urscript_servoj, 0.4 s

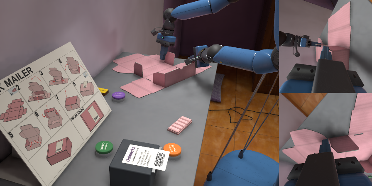R joints -14 43 28 11 -67 112, 635 -35 29, 3 19 -98, -98 20 0, 0. L joints -24 -20 100 33 -20 -127, 441 9 80, 73 -53 -44, -35 26 -90, 0. Torso joints 739. Base. Camera -116 1183 575, 53 -71 -47, -80 -60 1
servoj([-0.2487, 0.7539, 0.4938, 0.1868, -1.1734, 1.9593]) # right
rq_move(255) # right
servoj([-0.4222, -0.3469, 1.7448, 0.5761, -0.3404, -2.2112]) # left
rq_move(255) # left
set_torso([0.739])
set_base([0.000, 0.000, 0.0000])

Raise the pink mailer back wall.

servoj([-0.2451, 0.6593, 0.6866, 0.1790, -1.2684, 1.9749]) # right
servoj([-0.4224, -0.3439, 1.7354, 0.5666, -0.3480, -2.2015]) # left
set_base([0.000, 0.000, 0.0001])
